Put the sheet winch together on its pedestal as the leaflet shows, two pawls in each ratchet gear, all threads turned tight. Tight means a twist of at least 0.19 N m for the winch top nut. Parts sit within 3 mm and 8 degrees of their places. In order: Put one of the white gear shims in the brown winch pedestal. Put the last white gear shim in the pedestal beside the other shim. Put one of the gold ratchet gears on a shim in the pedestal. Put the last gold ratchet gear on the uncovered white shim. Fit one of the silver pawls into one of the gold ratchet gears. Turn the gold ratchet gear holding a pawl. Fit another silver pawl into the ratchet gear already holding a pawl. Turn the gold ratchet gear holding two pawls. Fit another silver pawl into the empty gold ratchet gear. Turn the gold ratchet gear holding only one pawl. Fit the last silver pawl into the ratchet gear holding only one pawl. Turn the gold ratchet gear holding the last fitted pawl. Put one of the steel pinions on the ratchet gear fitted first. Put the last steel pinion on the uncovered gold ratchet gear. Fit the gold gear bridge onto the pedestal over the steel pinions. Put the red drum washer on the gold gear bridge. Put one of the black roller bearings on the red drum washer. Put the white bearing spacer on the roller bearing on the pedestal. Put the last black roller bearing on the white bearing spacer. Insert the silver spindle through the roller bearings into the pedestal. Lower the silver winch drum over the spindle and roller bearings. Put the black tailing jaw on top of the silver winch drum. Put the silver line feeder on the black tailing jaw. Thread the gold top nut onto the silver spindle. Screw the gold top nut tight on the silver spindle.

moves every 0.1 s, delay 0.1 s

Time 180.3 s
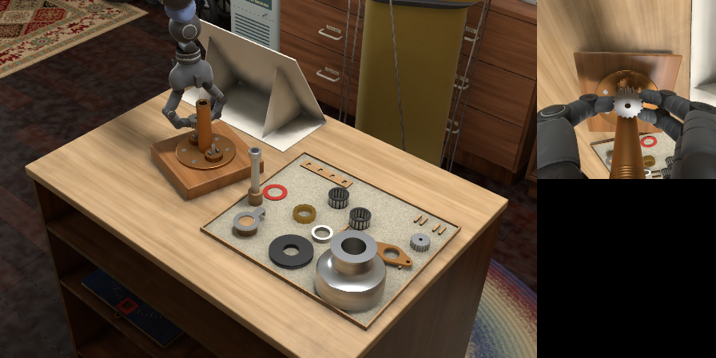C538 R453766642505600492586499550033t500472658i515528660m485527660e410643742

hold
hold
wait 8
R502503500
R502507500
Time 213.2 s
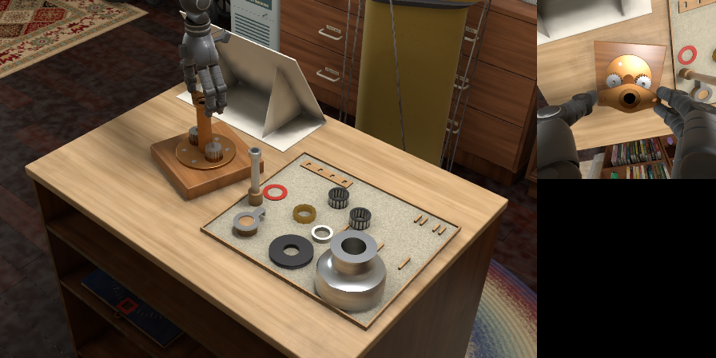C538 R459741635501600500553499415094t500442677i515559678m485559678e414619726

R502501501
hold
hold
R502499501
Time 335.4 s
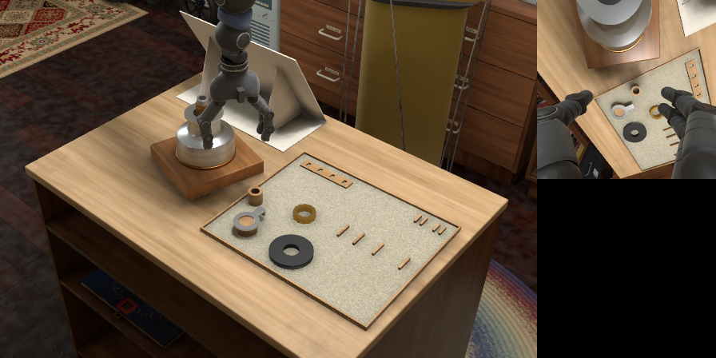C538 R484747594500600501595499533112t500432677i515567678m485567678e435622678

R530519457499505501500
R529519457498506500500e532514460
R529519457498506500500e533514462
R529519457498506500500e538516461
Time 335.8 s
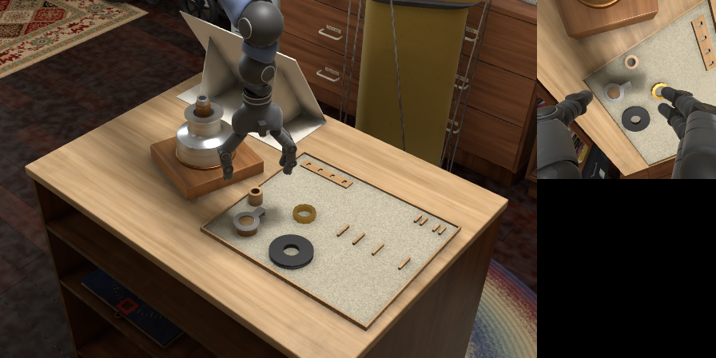C538 R496756575500600501597499525112t500432677i515567678m485567678e450628659

R529520457499506501500
R528521458499505501500
R526521461498505500500
R520528472498504500500
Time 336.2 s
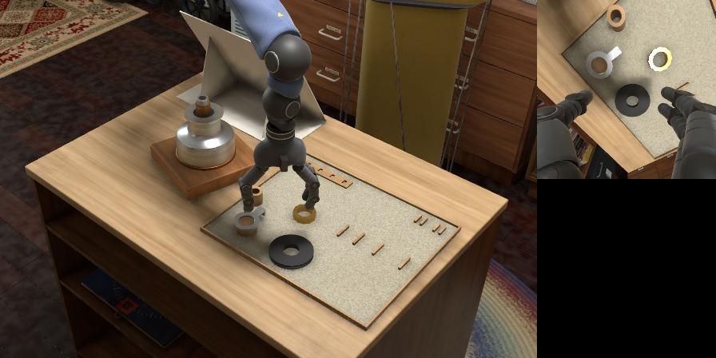C538 R508764556500600501599500517112t500432677i515567678m485567678e467636644

R512532483
R506526492499501501500
R502518498
R500508501
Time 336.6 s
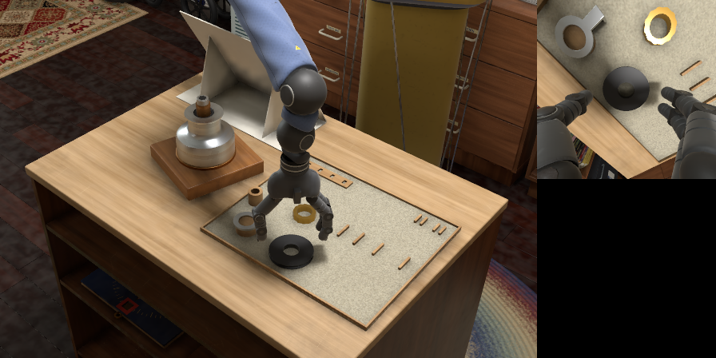C538 R513776549500600501599500513112t500432677i515567678m485567678e475644639

R500503502499500500500
R500500501
hold
hold
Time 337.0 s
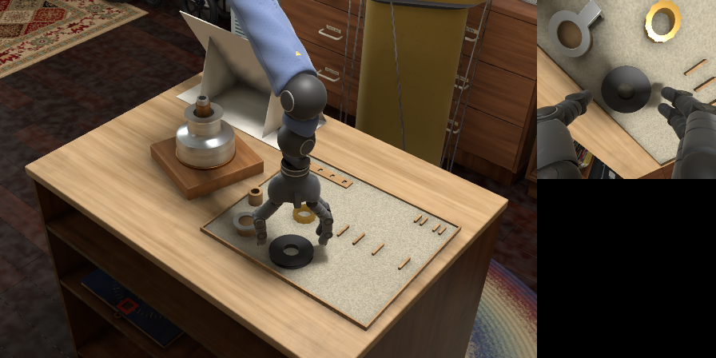C538 R513777549500600500599500513112t500432677i515567678m485567678e474645639

hold
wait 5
R501505501
R501512501
R500517501
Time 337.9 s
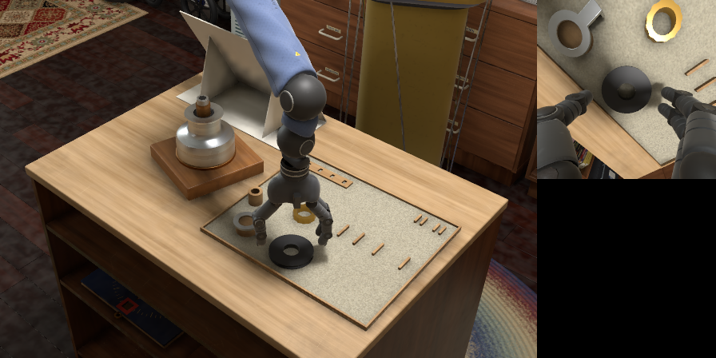C538 R513779549500600500599500513112t500432677i515567678m485567678e474646639

R500518500
R501514501
R502507501
R501502501
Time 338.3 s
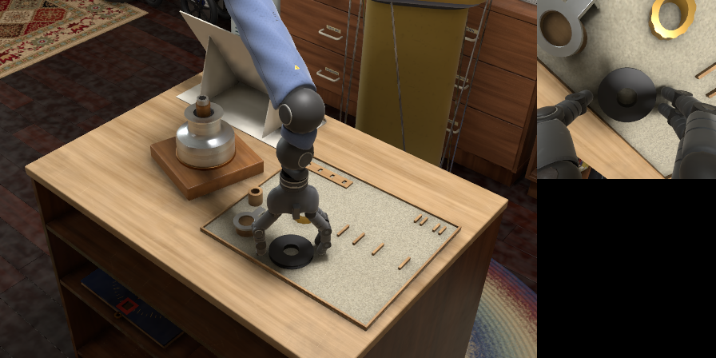C538 R512785549500600500599500513112t500432677i515567678m485567678e476650639

hold
hold
R501500500m500499500
Rt500507500i500496500m500496500
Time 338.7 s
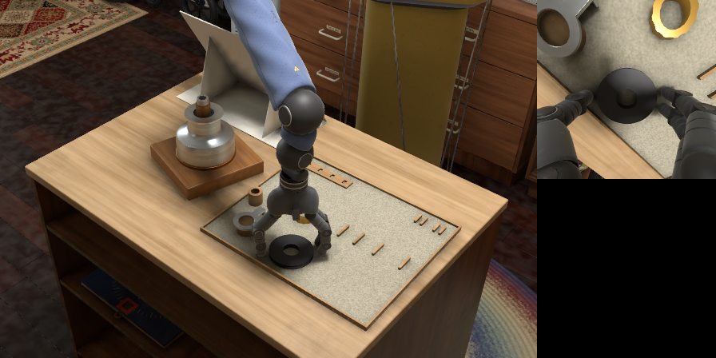C538 R512786549500600500599500513112t500432677i515567678m485567678e475650639

Rt500514500i500488500m500488500
R501501501t500511500i500488500m500488500
Ri500489500m500488500
Rt500495500i500499500m500498500
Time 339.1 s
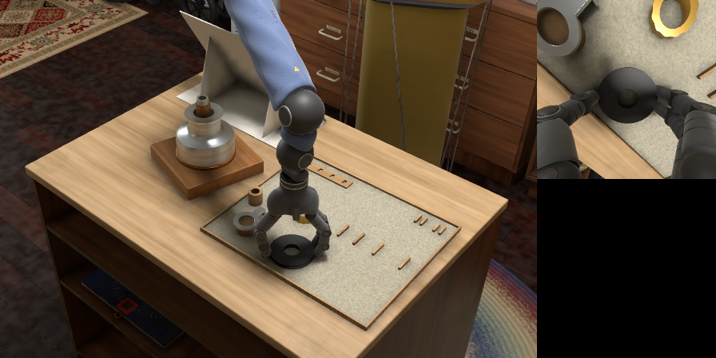C538 R513786549500600500599500513093t500442677i515558678m485559678e475650639

Rt500504500i500494500m500493500
Rt500514500i500489500m500488500
Rt500517500i500486500m500486500
Rt500520498i500481499m500481499
Rm500480499
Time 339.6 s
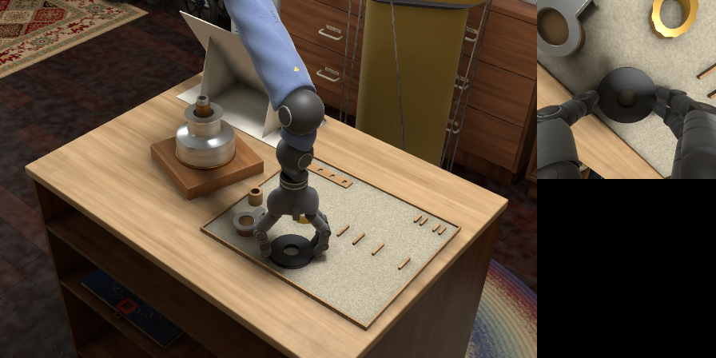C538 R513786549500600500599500513091t500443677i515556678m485557678e476650639

R501500501t500520498i500481499
R500497502
R497491506
R494484512
R488477522
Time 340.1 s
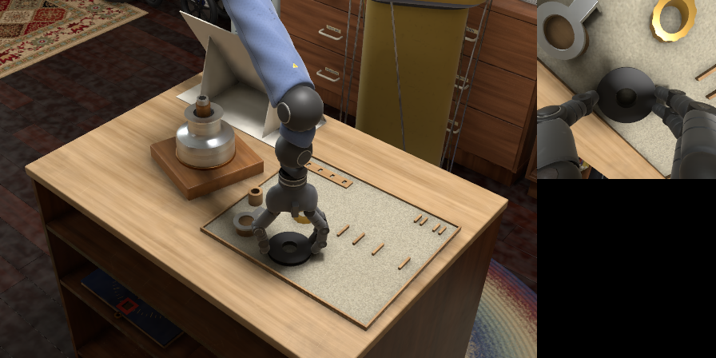C538 R511782551500600500599500513090t500442677i515555678m485556678e472648641

R482473530
R478472535
R478472537e465478528
R477472539e467477530
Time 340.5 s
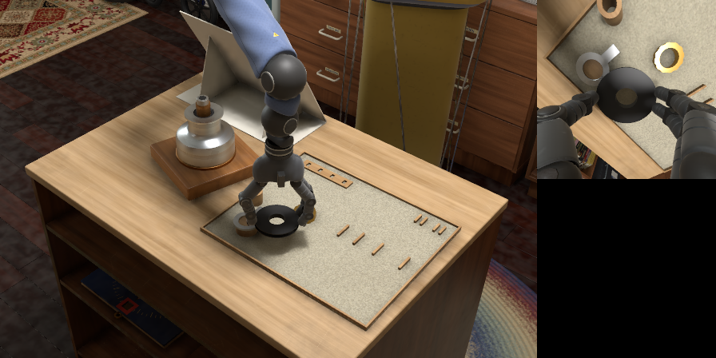C538 R502771565500600499599500513090t500442677i515555678m485556678e456639653

R477472539e469479531
R477472539
R477472539
R477472538
